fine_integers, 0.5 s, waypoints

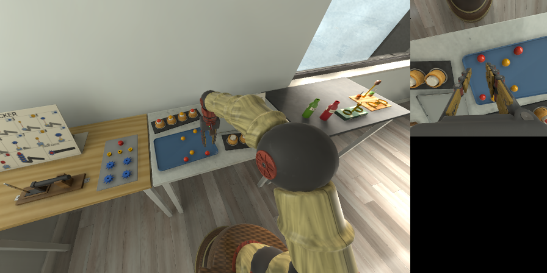R 542 244 101, 1 0 -100, -28 96 0, 38. Base. Camera 53 204 728, 64 8 -77, 13 -99 0
54192,24445,10143,-4514,31032,-4,3823,0,0,0

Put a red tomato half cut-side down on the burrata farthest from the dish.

46770,35568,7994,-4190,31139,87,3825,-9,-2,0
